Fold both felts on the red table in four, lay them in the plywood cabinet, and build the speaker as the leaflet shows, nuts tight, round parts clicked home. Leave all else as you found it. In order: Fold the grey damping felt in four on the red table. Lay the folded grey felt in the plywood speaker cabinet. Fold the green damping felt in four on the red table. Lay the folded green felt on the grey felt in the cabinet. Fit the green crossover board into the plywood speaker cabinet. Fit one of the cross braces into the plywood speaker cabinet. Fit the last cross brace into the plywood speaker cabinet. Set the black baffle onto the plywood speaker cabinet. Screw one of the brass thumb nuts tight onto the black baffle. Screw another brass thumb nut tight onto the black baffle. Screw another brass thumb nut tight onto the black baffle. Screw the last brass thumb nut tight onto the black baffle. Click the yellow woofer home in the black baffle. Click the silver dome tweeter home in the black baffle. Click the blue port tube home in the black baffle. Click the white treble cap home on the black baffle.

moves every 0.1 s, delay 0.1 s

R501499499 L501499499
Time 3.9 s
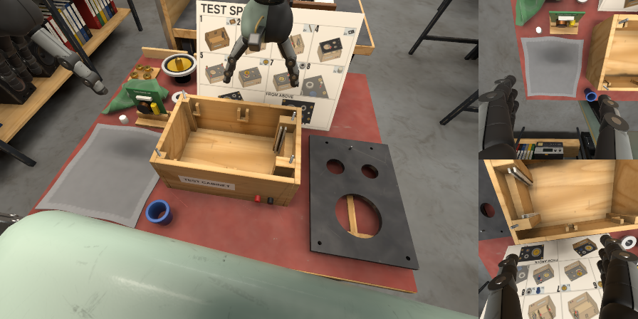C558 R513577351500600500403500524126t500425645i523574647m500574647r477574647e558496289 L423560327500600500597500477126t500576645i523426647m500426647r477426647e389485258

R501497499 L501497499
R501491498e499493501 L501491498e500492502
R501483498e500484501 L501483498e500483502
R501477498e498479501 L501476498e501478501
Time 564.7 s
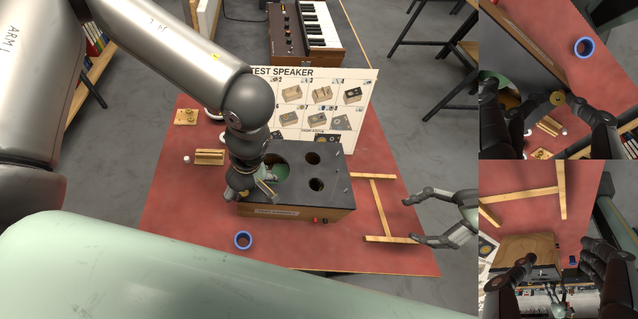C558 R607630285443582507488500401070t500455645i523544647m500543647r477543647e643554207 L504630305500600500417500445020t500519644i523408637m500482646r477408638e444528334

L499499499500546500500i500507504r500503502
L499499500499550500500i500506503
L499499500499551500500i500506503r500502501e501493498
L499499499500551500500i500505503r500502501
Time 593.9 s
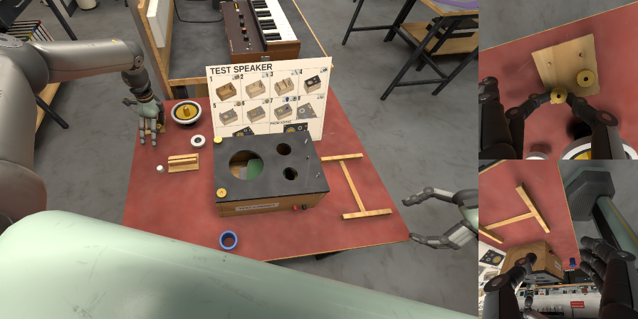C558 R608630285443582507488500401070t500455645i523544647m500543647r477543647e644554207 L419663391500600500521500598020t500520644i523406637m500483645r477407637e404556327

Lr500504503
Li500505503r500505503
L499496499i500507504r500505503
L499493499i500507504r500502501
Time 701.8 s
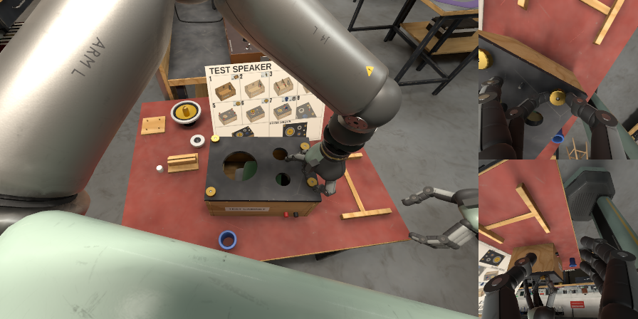C558 R607630285443582507488500401070t500455645i523544647m500543647r477543647e643554207 L550630312500600500540500408019t500519643i523412640m500482645r477411639e487515315

Li500507504r500506503
hold
Li500504502r500503502
Lr500503502
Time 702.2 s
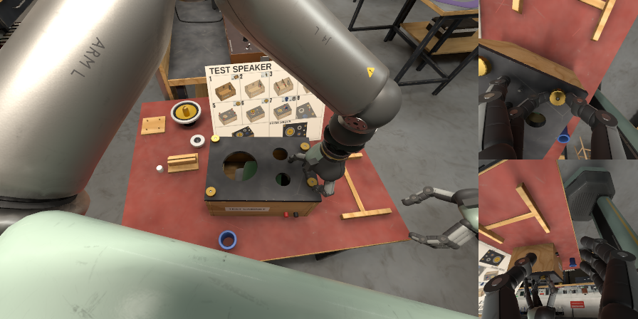C558 R607630285443582507488500401070t500455645i523544647m500543647r477543647e643554207 L550630312500600500534500406019t500519643i523420644m500482645r477418642e487514315

L498499500500502499500
L498499500500504499500i500501500r500503502
L499499500500507500500e500504502
L499498499500509500500e500507504
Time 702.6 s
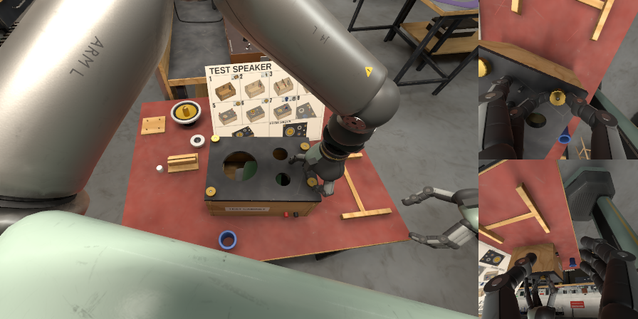C558 R607630285443582507488500401070t500455645i523544647m500543647r477543647e643554207 L550630312500600500532500405019t500519643i523422645m500482645r477421645e487514315

L498498499500510500500
L499499500500509500500
L499499500500507500500
hold
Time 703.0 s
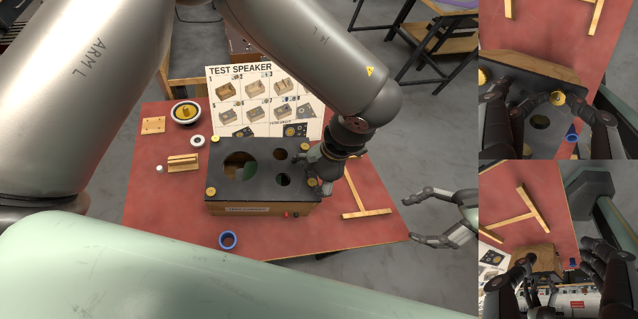C558 R607630285443582507488500401070t500455645i523544647m500543647r477543647e643554207 L550630312500600500521500402019t500519643i523422645m500482645r477422645e487516316

L498499500500503499500
hold
hold
L499498499500503500500
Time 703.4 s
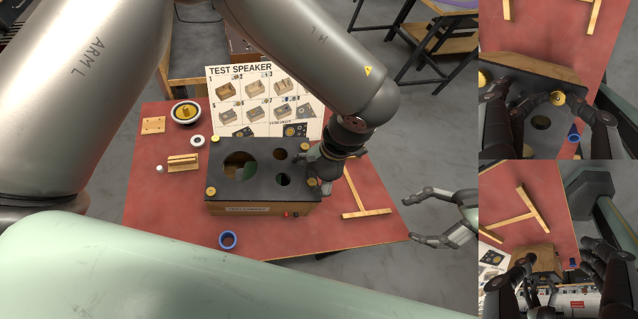C558 R607630285443582507488500401070t500455645i523544647m500543647r477543647e643554207 L550630312500600500519500402019t500519643i523422645m500482645r477422645e486515316

L499498499500506500500
L499499500500509500500
L498499500500511500500
L498499499500510500500
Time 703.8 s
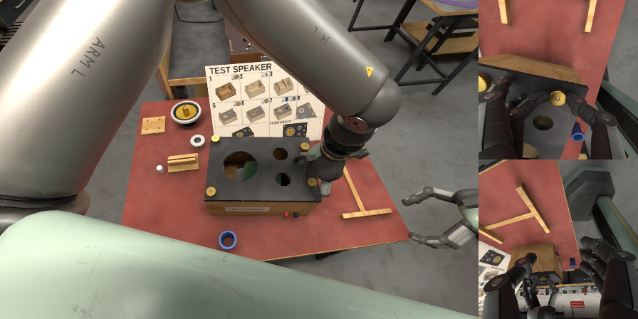C558 R607630285443582507488500401070t500455645i523544647m500543647r477543647e643554207 L550630312500600500511500401019t500519643i523422645m500482645r477422645e487515315

L499499500500508500500
hold
hold
L498499499500504500500
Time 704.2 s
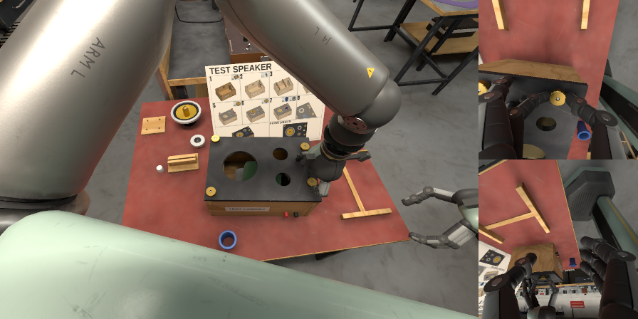C558 R607630285443582507488500401070t500455645i523544647m500543647r477543647e643554208 L550630312500600500504500400019t500519643i523422645m500482645r477422645e487514315

L498499500500507500500
L498499500500510500500
L499499500500511499500
L502498499500510499500
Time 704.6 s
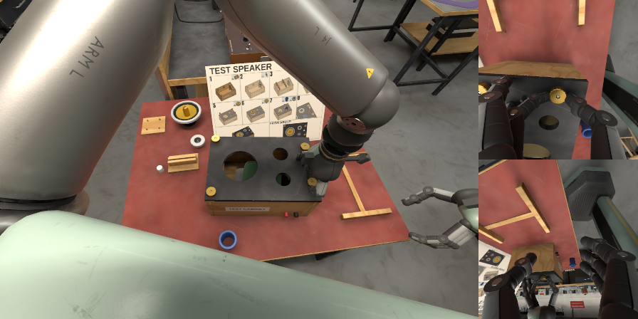C558 R607630285443582507488500401070t500455645i523544647m500543647r477543647e643554208 L550630312499600500495500400018t500518643i523422645m500483645r477422645e488514314

L503498499500507500500
hold
hold
hold
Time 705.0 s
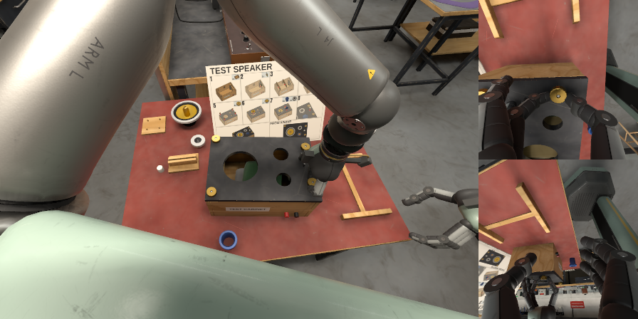C558 R607630285443582507488500401070t500455645i523544647m500543647r477543647e644554207 L550630312499600500487500401018t500518643i523422645m500483645r477422645e488513313

hold
L503498499t500480491m500532484
L502497499t500499500m500501500
Lt500501500m500500501
Lm500500499
L501495499t500500499m500501499
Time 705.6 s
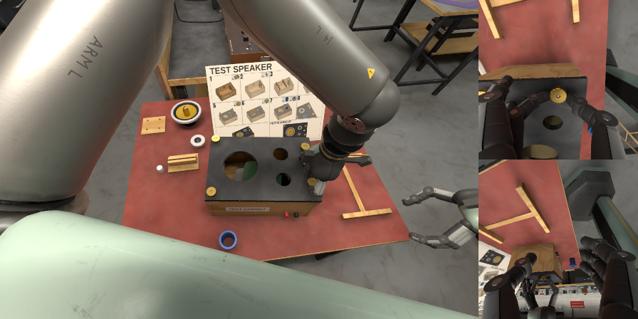C558 R607630285443582507488500401070t500455645i523544647m500543647r477543647e643554207 L550629312499600500487500401022t500521644i523422645m500481646r477422645e488513313

L501490499m500501499
L498485499t500504499i500498499m500497499r500498499
L496483498t500507501i500488494m500493500r500487493
L496489498i500486492r500484491
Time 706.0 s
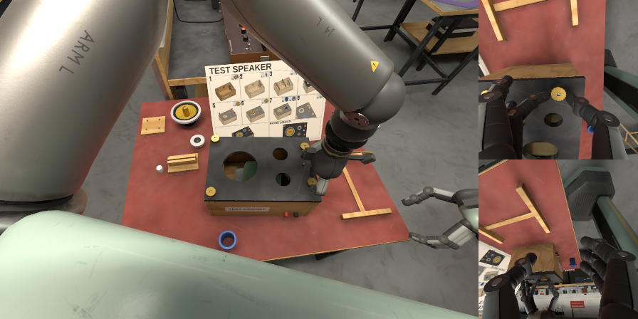C558 R607630285443582507488500401070t500455645i523544647m500543647r477543647e643554207 L550626312500600500487500401024t500522643i523422645m500480645r477422645e486510313

Li500486492r500485491
Li500487491m500498501r500488491
Li500489492r500491493
L498499500r500494495
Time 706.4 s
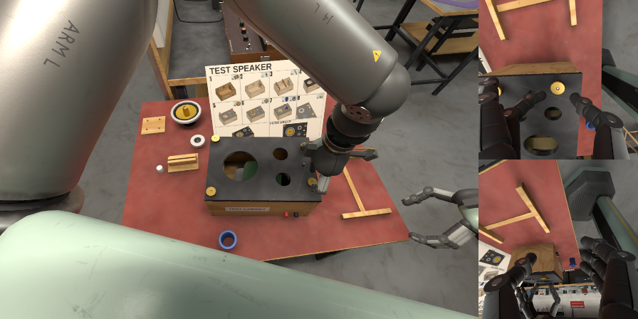C558 R607630285443582507488500401070t500455645i523544647m500543647r477543647e643554207 L549623312500600500487500401037t500528644i523405635m500473646r477404635e485509313

L492497503500497499500i500496497r500496497
L485495507500492499500t500501501
L476493511500487500500
L470492513500484500500r500499499
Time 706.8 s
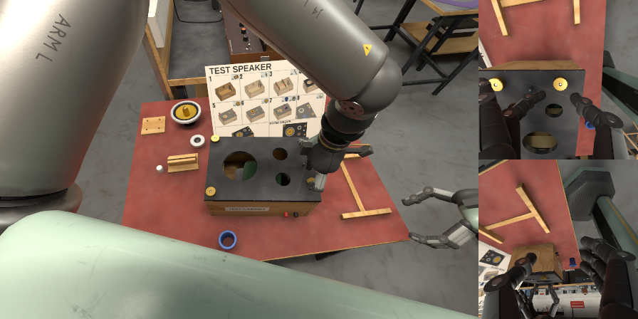C558 R607630285443582507488500401070t500455645i523544647m500543647r477543647e643554207 L546622313501600500492500400038t500529645i523399630m500472647r477398630e482508314

L469492514500483500500i500498498r500498498
L470494515500483500500
L471497515500482500500
L470499514500482500500
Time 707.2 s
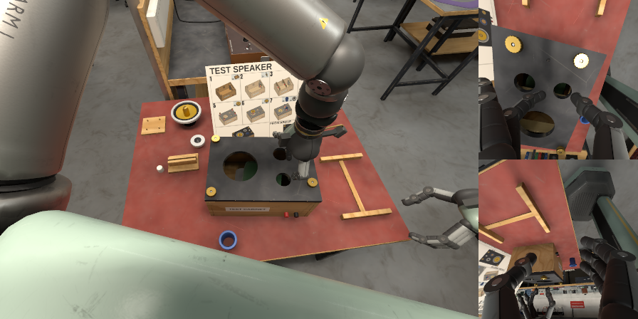C558 R607630285443582507488500401070t500455645i523544647m500543647r477543647e643554207 L534619320501600500517500402039t500529645i523399631m500472647r477399631e470506319

L470499514500482501500
L471499514500482501500
L471499514500483500500
L470500514500483500500
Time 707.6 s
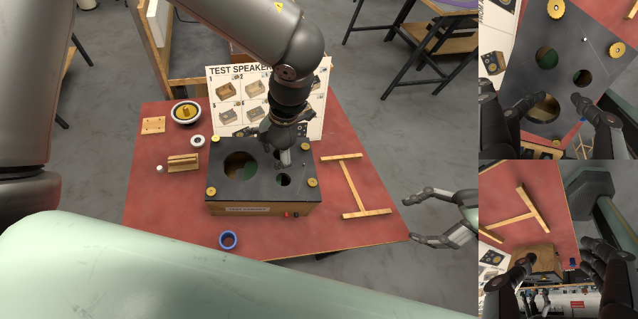C558 R607630285443582507488500401070t500455645i523544647m500543647r477543647e643554207 L521619327500600500544500410039t500529645i523399631m500472647r477399631e458506323

L470500514500483500500
L472499514500482500500
L473499514500482500500
L473500514501482500500
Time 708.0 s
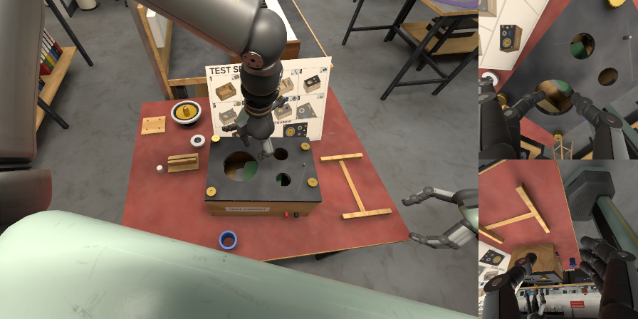C558 R607630285443582507488500401070t500455645i523544647m500543647r477543647e643554207 L509619333500600500566500425039t500529645i523399631m500472647r477399631e445508325

L473500513501482500500
L475500512500483500500e482501499
L476500512500483500500e484502499
L478500512500483500500e481509502
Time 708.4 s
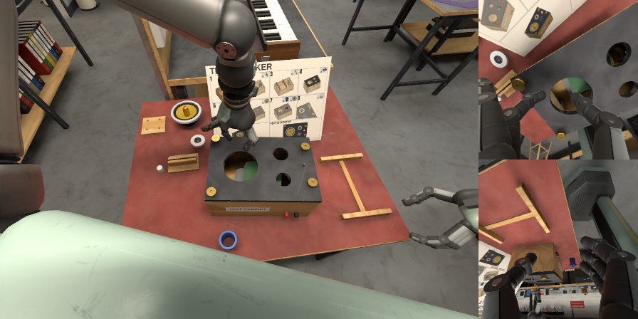C558 R607630285443582507488500401070t500455645i523544647m500543647r477543647e644554207 L498620339500600500584500446039t500529645i523399631m500472647r477399631e435509325

L480501511500482500500e480514504
L481501510500482500500e483513503
L482502509500483501500e487510502
L484504508501483501500e490509502
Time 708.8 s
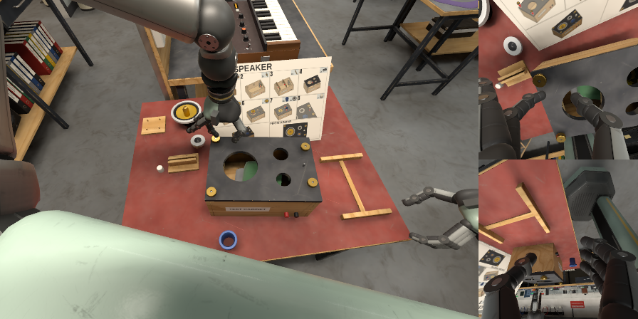C558 R607630285443582507488500401070t500455645i523544647m500543647r477543647e644554207 L490620345501600500595499470039t500529645i523399631m500472647r477399631e426513326

L486506507501482500500e491507501
L487508506500483500500
L490507505500486500500
L493505503500490500500
